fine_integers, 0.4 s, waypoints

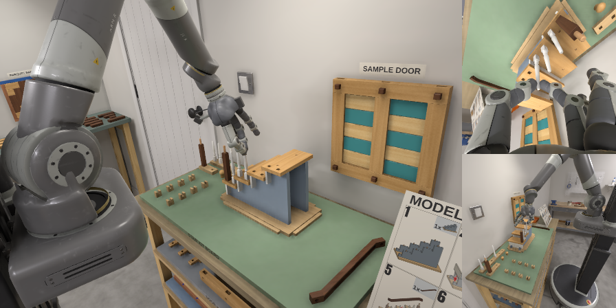R 554 232 264, 30 -18 -94, 68 73 8, 2, tips 0 -15 175, 30 99 175, 0 10 178, -30 94 177. Base. Camera 93 -557 647, 43 81 -41, 86 -50 -11
55410,23236,26418,10456,25843,-757,193,0,-1521,17535,3034,9909,17500,0,1001,17782,-3034,9439,17654,0,0,0

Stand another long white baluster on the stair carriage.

55410,23236,27818,10456,25848,-757,986,0,-1980,17508,3034,9897,17508,0,1447,17765,-3034,9580,17554,3,0,1
